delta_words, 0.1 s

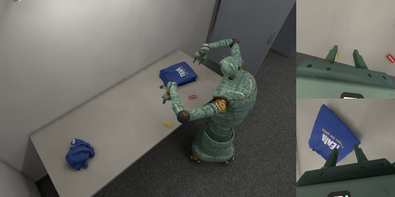R 465 1331 1551, -22 97 13, 95 24 -20, 50. L 124 1333 1057, -17 98 10, 73 6 68, 49. Base. Camera 2342, -2 77 63, 100 3 0

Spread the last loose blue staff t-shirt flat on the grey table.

R left 1 tipaway 0 L left 1 down 1 tipaway 0 B504530496
